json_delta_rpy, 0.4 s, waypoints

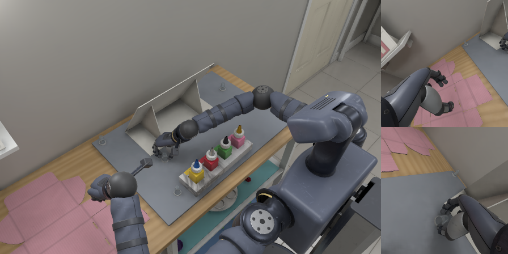R 594 127 900, 0 0 -100, 89 46 0, 28, tips 15 27 123, 23 69 125, 6 70 125, -10 40 65, -21 39 59. L 443 441 1113, 0 0 -100, -99 -14 0, 48, tips 15 -15 125, 24 -78 126, 6 -78 125, -10 -41 66, -21 -39 59. Base. Camera -85 600 1985, 50 -45 -74, -67 -74 1

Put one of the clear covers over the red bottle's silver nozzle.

{"right": {"position": {"x": -0.1, "y": -0.1, "z": -7.3}, "rotation": {"roll": 0.0, "pitch": -0.1, "yaw": 0.0}, "grip": 0.36, "thumb": {"thumb_x": -0.2, "thumb_y": -5.0, "thumb_z": 1.4}, "index": {"index_x": 0.0, "index_y": 2.8, "index_z": 0.6}, "middle": {"middle_x": 0.0, "middle_y": 0.9, "middle_z": 0.5}, "ring": {"ring_x": 0.5, "ring_y": -0.2, "ring_z": 0.6}, "little": {"little_x": -0.3, "little_y": 0.0, "little_z": 0.2}}, "left": {"position": {"x": -0.5, "y": -0.7, "z": 0.0}, "grip": 0.49, "thumb": {"thumb_x": -0.2, "thumb_y": 0.1, "thumb_z": 0.0}, "index": {"index_x": 0.0, "index_y": 0.2, "index_z": 0.0}, "middle": {"middle_x": 0.1, "middle_y": -0.5, "middle_z": 0.1}, "ring": {"ring_x": 0.0, "ring_y": -0.1, "ring_z": 0.0}, "little": {"little_x": 0.2, "little_y": 0.1, "little_z": 0.0}}}
